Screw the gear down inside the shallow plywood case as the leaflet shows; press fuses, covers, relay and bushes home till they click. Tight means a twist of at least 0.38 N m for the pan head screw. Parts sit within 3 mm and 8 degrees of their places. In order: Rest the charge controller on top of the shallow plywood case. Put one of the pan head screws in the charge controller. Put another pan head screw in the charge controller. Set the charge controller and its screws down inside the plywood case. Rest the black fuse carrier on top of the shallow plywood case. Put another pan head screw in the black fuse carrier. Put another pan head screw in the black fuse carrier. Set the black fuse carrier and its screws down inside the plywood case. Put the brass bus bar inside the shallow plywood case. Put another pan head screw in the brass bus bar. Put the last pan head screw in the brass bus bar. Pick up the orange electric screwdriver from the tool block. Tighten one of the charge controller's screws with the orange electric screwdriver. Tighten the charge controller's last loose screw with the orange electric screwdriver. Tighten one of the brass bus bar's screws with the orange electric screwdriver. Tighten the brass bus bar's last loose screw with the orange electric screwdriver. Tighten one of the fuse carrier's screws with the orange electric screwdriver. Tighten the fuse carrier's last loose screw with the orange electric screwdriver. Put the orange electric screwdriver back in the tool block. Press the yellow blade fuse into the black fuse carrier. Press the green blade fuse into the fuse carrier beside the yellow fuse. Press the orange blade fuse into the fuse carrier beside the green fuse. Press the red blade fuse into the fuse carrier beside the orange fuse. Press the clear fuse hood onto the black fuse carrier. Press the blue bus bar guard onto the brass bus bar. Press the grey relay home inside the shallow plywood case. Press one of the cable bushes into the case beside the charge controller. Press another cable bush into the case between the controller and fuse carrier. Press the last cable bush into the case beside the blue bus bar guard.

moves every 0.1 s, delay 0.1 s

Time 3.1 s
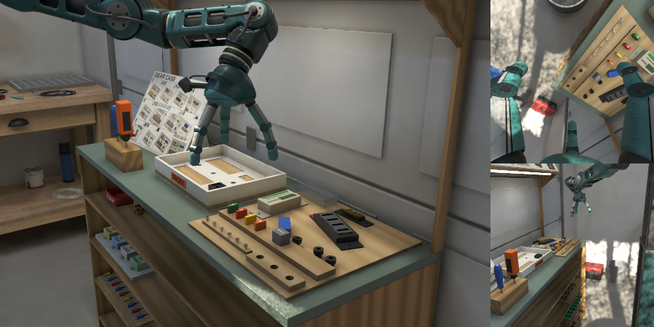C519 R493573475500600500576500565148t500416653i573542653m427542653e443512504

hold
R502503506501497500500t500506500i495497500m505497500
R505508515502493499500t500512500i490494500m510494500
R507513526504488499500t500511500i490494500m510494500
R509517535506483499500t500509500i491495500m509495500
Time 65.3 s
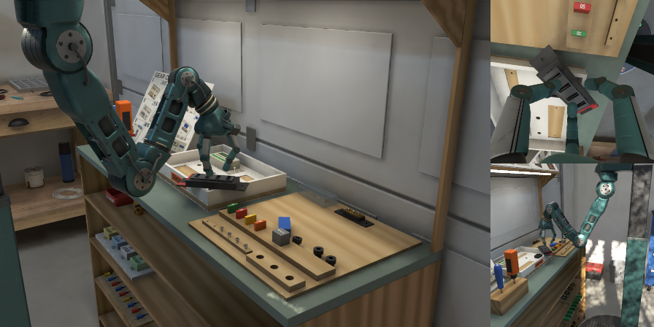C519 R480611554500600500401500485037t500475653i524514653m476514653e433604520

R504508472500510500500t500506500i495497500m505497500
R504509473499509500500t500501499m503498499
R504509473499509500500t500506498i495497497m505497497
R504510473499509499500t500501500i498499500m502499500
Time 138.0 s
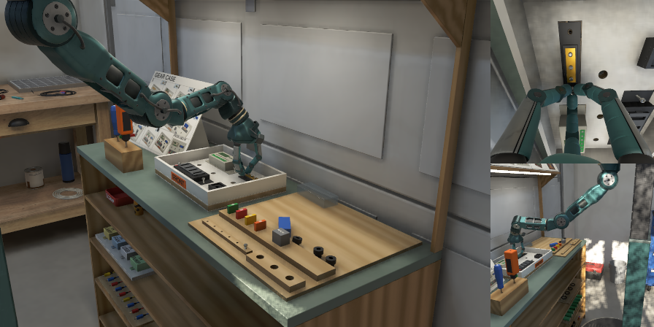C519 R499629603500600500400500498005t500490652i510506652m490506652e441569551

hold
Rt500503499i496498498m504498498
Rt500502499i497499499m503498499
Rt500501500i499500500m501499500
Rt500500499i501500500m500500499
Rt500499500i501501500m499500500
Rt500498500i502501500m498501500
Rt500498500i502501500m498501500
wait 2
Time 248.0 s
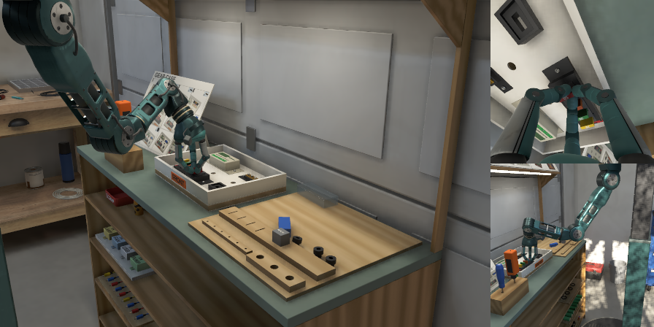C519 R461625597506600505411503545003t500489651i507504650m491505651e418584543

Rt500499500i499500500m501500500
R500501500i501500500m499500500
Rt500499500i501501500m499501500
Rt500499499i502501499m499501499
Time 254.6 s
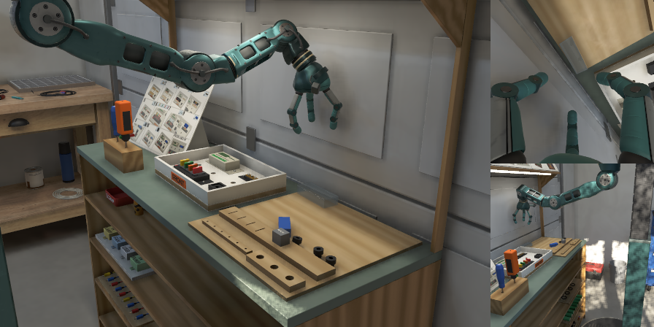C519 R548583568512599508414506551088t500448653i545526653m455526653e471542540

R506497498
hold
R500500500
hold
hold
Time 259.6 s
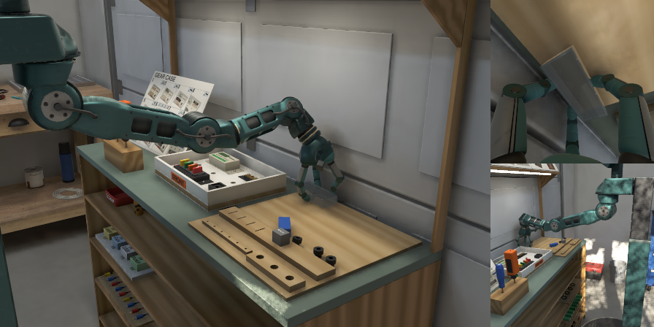C519 R551632568513599509414507551059t500465651i537521653m469518651e471582539

R500485500t500507498i484490495m510494497e500482501
R500479500e500477501
R500475500i483490495e500476501
R500470500t500507498e501475501
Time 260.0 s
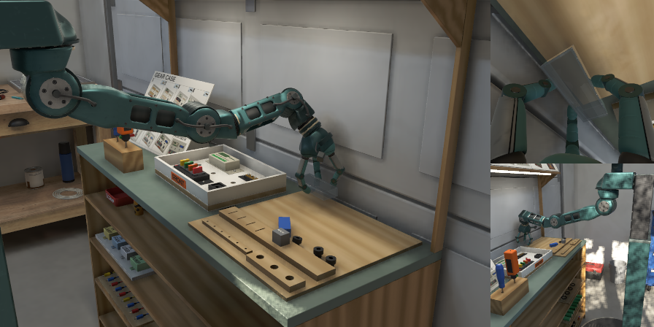C519 R552624568513599509414507551058t500465651i537521652m470517651e471573539

R500472500e501476501
R500475500e500476501
R500477500e500477500
R500477500e500477500
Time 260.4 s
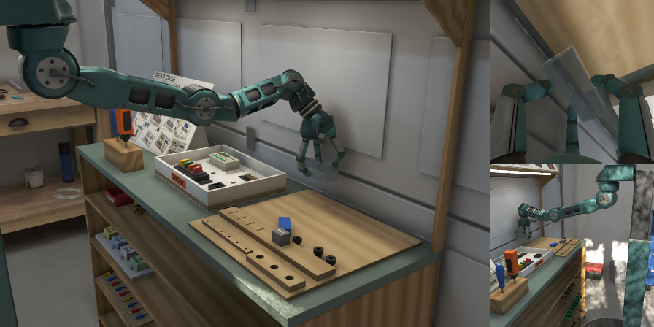C519 R552612568513599509414507551058t500465651i537521652m470517651e472562539

R500478500e500477500
R500478500e500477501
R500478500e500477501
R500477500e500477501
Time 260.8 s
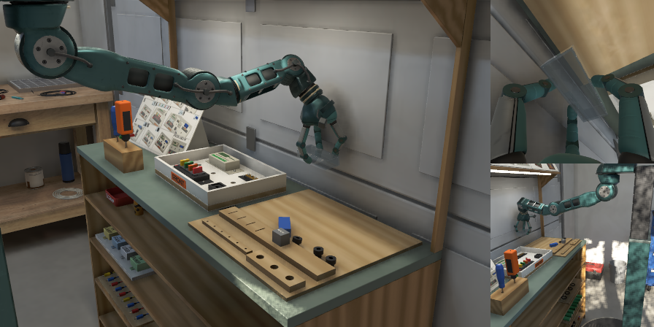C519 R552602568513599509414507551058t500465651i537521652m470517651e472552539

R499477500e500478500
R499478500e500478500
R500481500e500477500
R500486500e500481500
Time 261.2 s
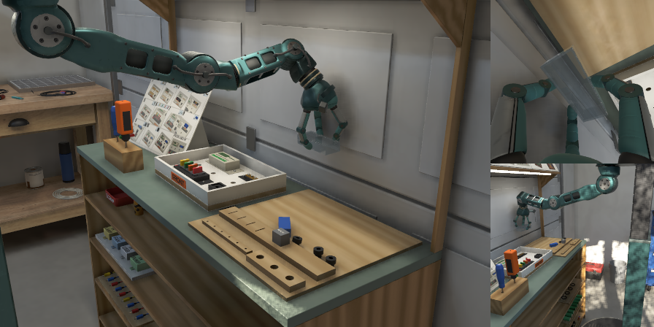C519 R551593568513599509414507551058t500465651i537521652m470517651e471543539

R500493500
hold
hold
hold
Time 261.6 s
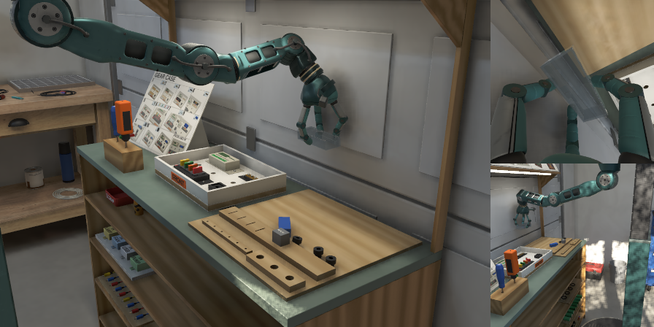C519 R551592568513599509414507551058t500465651i537521652m470517651e471541539

hold
hold
R490502504
R479505509
R466510515
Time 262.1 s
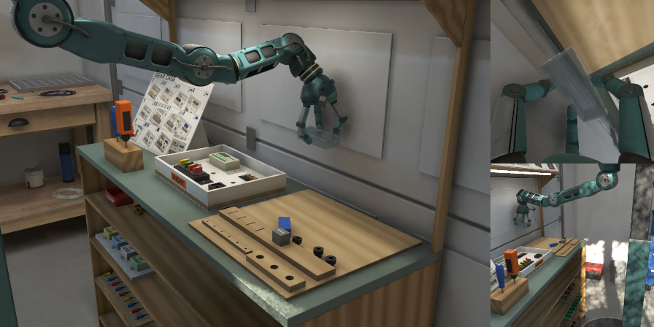C519 R549592569513599509414507551058t500465651i537521652m470517651e468547540

R459511519499499501500
R454513521499499501500
R452513522
R450514522500499501500
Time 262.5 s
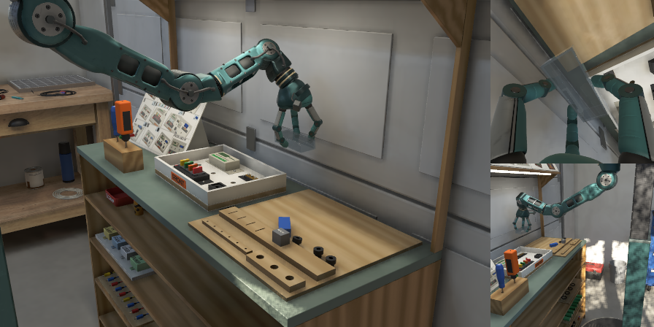C519 R531597578513599509414507550058t500465651i537521652m470517651e456562543

R450514522
R451515522
R451514523499499501500
R451514523
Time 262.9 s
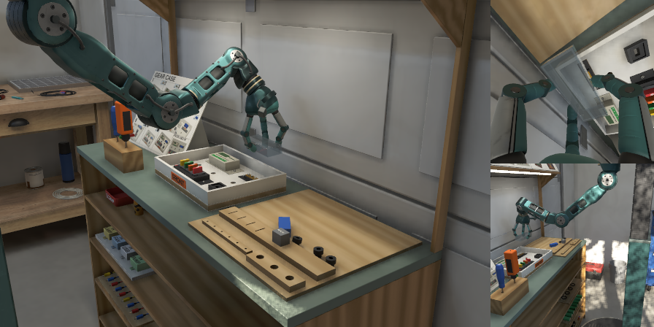C519 R509603587513599509413507550058t500465651i537521652m470517651e443571546

R451514522500499501500
R451514522
R451514522500499501500
R451514522
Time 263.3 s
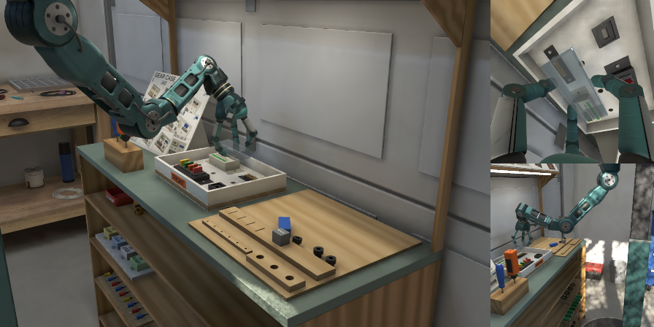C519 R488610597512599509413507548058t500465651i537521652m470517651e431577548

R452513522
R455513520500499501500
R461511518
R470509514500499500500
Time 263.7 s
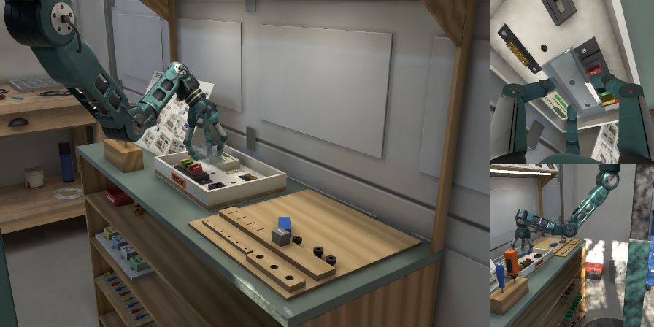C519 R468615606512599509412506547058t500465651i537521652m470517651e421578551

R478506510
R489503504
R497501501
R500500500500500501500
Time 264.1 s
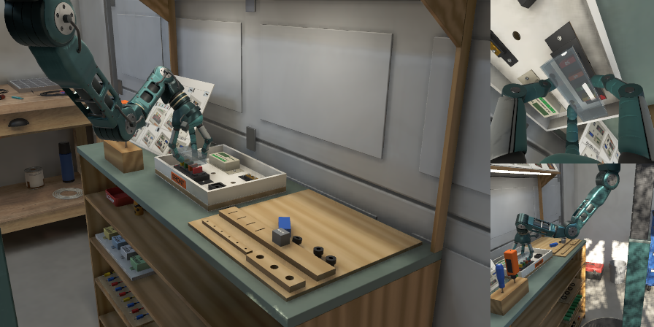C519 R460617609512599509412507547058t500465651i537521652m470517651e418579552

hold
hold
R501503500499500502500
R501507500498500504500
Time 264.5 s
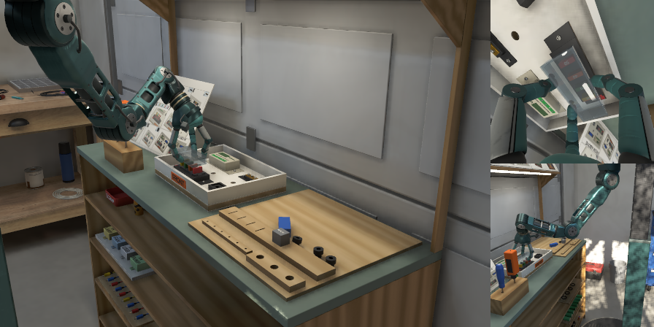C519 R460618609511599509412506547058t500465651i537521652m470517651e418578552

R501509500498499504500
R501510501498499503500
R500510501499500502500
R500510500
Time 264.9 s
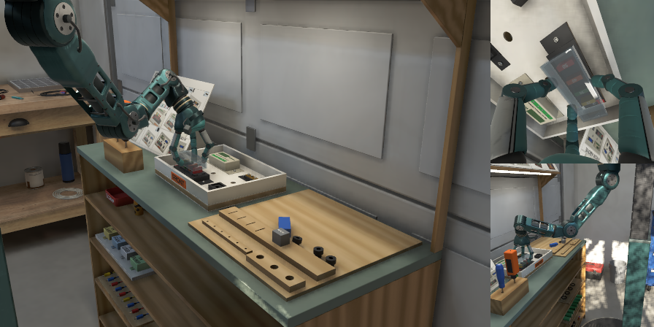C519 R460622610506600505411503546058t500465651i537521652m470517651e420577553

R500509499
R500507499
hold
hold
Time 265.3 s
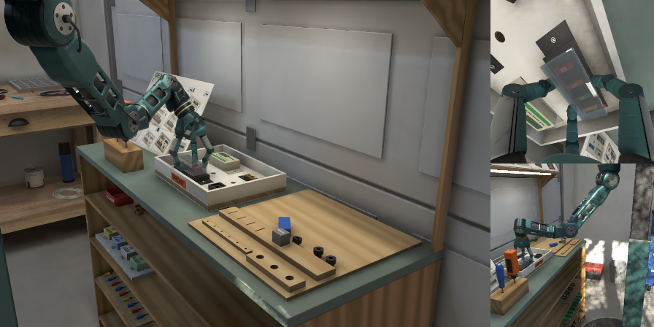C519 R460625610506600506411502546058t500465651i537521652m470517651e420577553

hold
Rt500505499i485491496m508495498
Rt500499500i492495498m501500499
Rt500491501i501500500m493504501
R499501500t500488501i504502500m490506501
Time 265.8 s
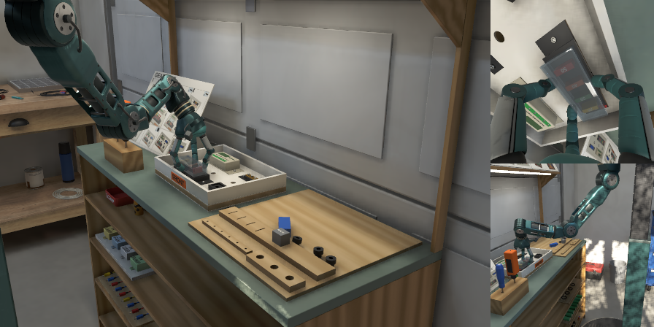C519 R460625610506600506411502546061t500463651i537522653m468518651e420577553

Rt500488501m489506501
Rt500494501i503502500
Rt500499500m498501500
Rt500501500
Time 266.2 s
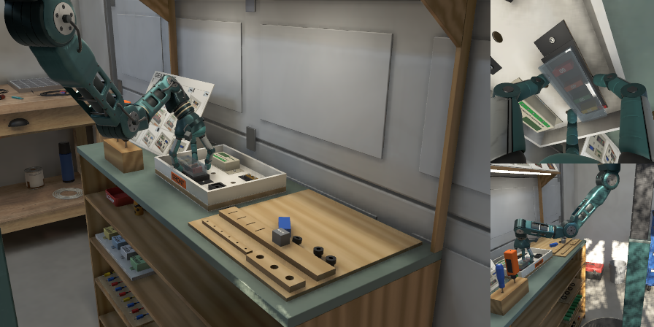C519 R460626610505600506411502546079t500452653i541523652m458524652e420577553

R501494500
R500486499
R500482499498500502500
R499485499495500505500
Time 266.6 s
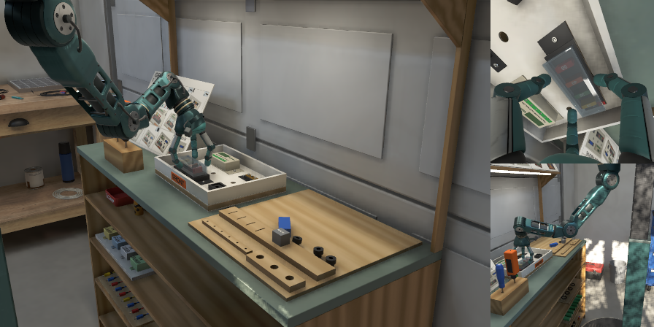C519 R460621609504600505411502546078t500453652i541524652m459524652e420576554

R495490497494500505500
R488495493
R484498490
R484501490
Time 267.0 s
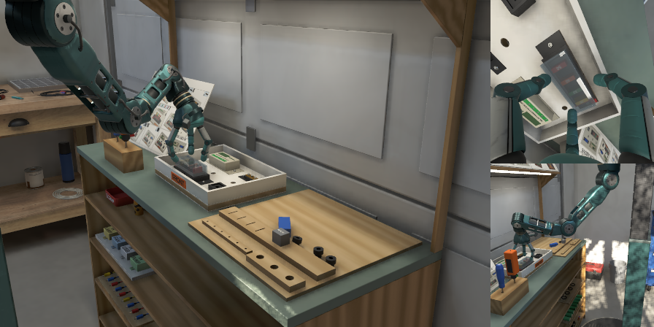C519 R456618607500600499411500546078t500453652i541524652m459524652e419576554

R488504493
R495507496
R500509499
R500511500
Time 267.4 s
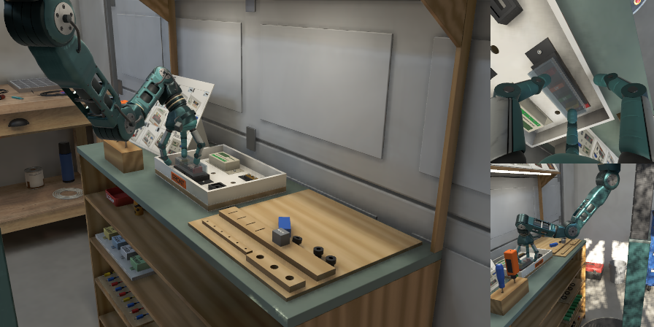C519 R453620605500600500411500546077t500453652i541524652m460523652e417578552

R500514499
R500517499
R500518499m500500502
Rt500501501
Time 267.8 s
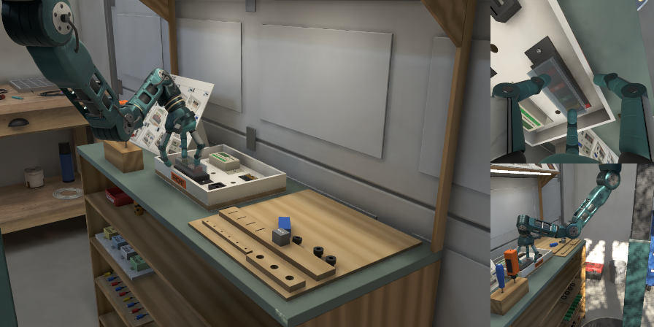C519 R452620605502600502411501546077t500453652i541524652m460523651e417579552

R501518499
hold
Rm499500503
R501513499t500498501i503501500m496502503
R501504500t500497501m495503503
R503496499t500505500i496497500m504498501
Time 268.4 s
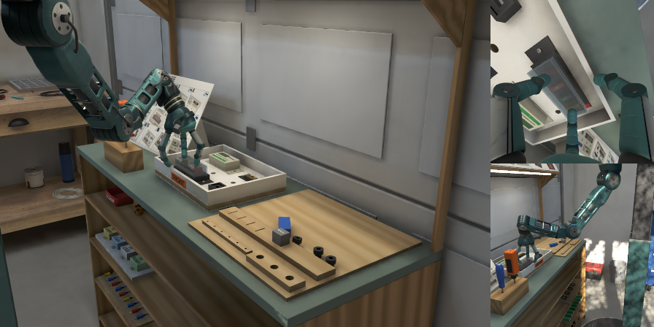C519 R452620605502600502411501546078t500453652i542524653m460523652e417579552

R507489497498501502500t500505500i493496500
R517487492499503501500t500506500i491495500
R530490485499505500500t500505500i496497500m505497500
R540495479500507500500t500502500i499500500m501499500
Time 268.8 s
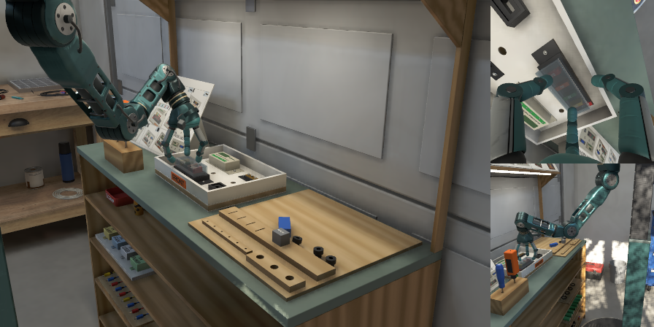C519 R458616603500600500413500549068t500457653i535520653m463521653e422578552

R546499475500508500500t500516496i481489494m520488494
R547501472500508500500t500502500i498499500m502499500
R545501469500508500500t500511497i487492496m514492496
R542500467500508500500t500494502i508505502m492505502
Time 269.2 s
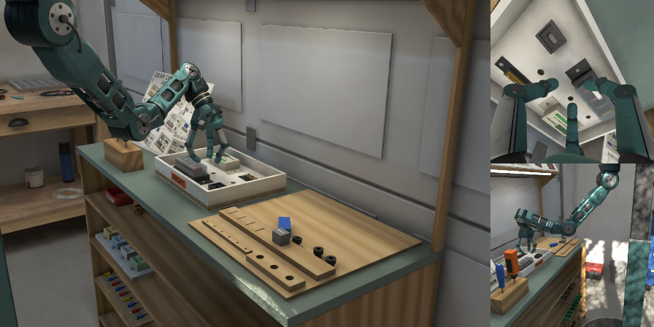C519 R477616591499600500419500558047t500466651i527515651m473516651e432577547

R540501465499508500500
R539502463499508499500
R538503461500508499500
R536503459500508499500
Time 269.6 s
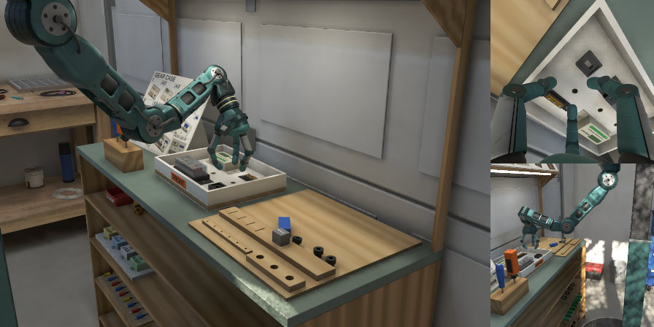C519 R495616576499600500427500568059t500462653i532519652m467519652e440577540

R534503458500508500500
R531503457500508500500
R529503455499508499500
R527504454499508499500
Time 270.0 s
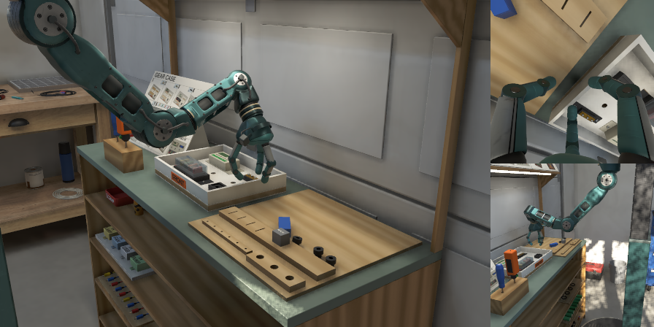C519 R509618557499600500435499576060t500462653i533519652m467519652e448577532

R525505453500508500500
R523505451500508500500
R521506450499508499500
R517507453499507499500
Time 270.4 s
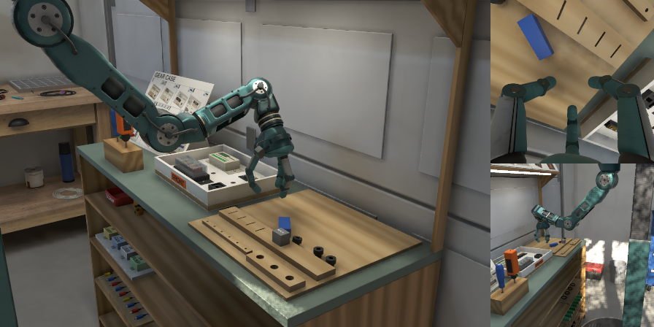C519 R520620536499600500445500583060t500462653i533519652m467519652e453577523

R513509457500506500500
R509510466500505500500
R506510476500504499500
R504508486
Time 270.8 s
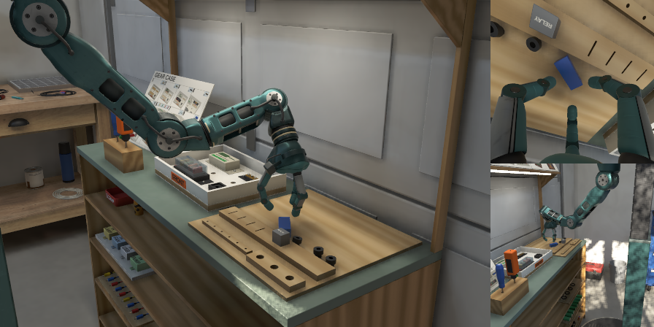C519 R525624520499600500452500588060t500462653i533519652m467519652e455577516

R501504495499501500500
hold
hold
R500500500
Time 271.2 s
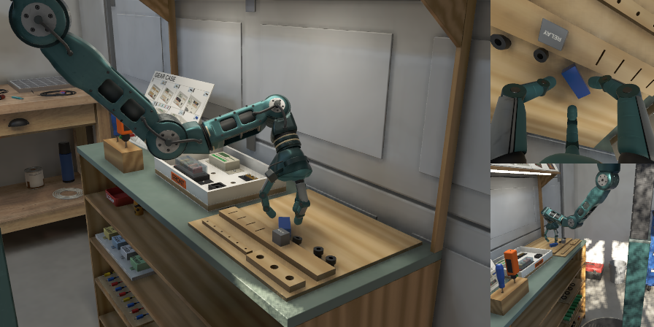C519 R526625517499600499454500589060t500462653i533519652m467519652e455577515

R500505500
R500513500501500499500
R500517500t500506500i496498500m505497500
R500516500t500512500i491495500m509495500
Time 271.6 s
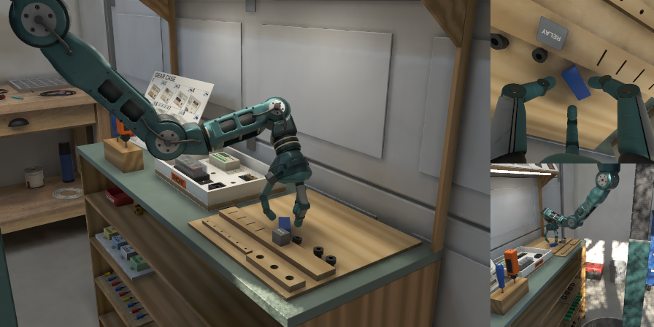C519 R526629517500600500454500589060t500462653i533519652m467519652e454578515

R499511500t500513500i490494500m510494500
Rt500506500i491495500m505497500
Rt500504500i496498500m504498500
Rt500503499i498499499m503498499
